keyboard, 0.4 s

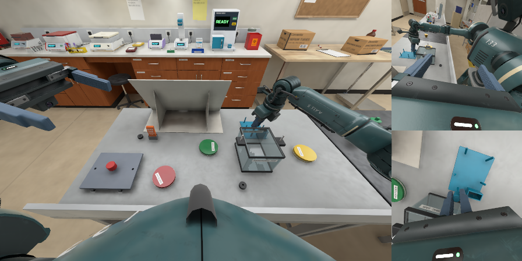R 279 411 444, -10 98 18, 87 0 49, 15. L -200 122 194, 96 19 -23, -23 -3 -97, 110. Base. Camera 497, 0 71 70, 100 0 0

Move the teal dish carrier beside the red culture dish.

R> r51 x15
